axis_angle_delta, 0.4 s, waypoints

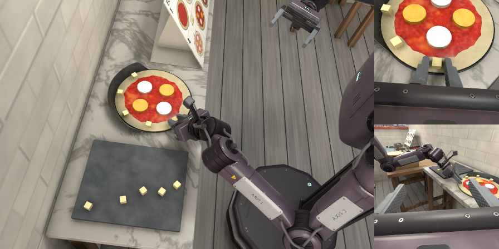R 340 -196 214, 24 97 -7, 97 -23 10, 110. L 572 137 26, 65 -36 -67, -49 -87 0, 25. Base. Camera 410 675 905, 12 -52 -85, -93 -37 9

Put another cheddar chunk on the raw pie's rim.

right position: 0.0 0.0 0.0; rotation: -0.45 -0.90 0.01 0.1
left position: -1.9 3.6 4.9; rotation: -0.08 0.29 0.95 1.4; gripper: 3.2
base: 0.0 0.0 0.0
